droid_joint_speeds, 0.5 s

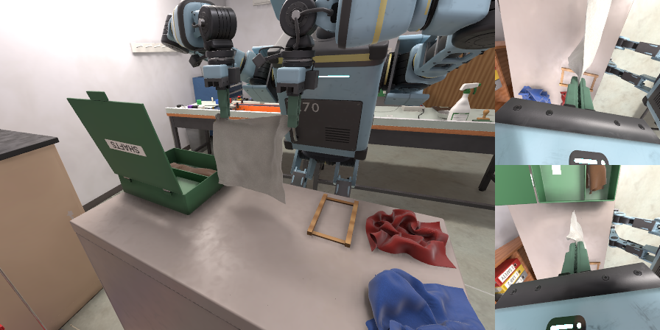R joints 150 43 -108 113 115 -87 145, 434 -188 281, 1 0 -100, -98 -20 -1, 2. L joints 136 16 -91 99 110 -89 -7, 431 4 272, 0 -3 -100, -100 1 0, 2. Torso joints 417. Base. Camera 943 169 420, -78 -45 -44, -48 88 -5

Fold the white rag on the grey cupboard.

[0.00, 0.02, -0.01, 0.02, 0.00, 0.01, 0.05, 0.98, 0.03, -0.05, 0.00, -0.04, 0.02, -0.05, 0.01, 0.97, 0.000, 0.000, 0.000, 0.000]
